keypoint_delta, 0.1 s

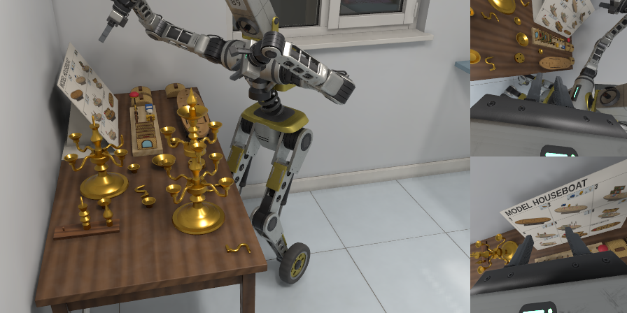R -524 535 1897, -59 79 -15, -13 9 99, 64. L -5 531 1468, -52 61 60, 13 -64 76, 24. Base. Camera 1743, 0 50 87, 100 1 0

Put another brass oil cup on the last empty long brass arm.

R501500500500500500500500500 L501500500499499501500499500 B517499463
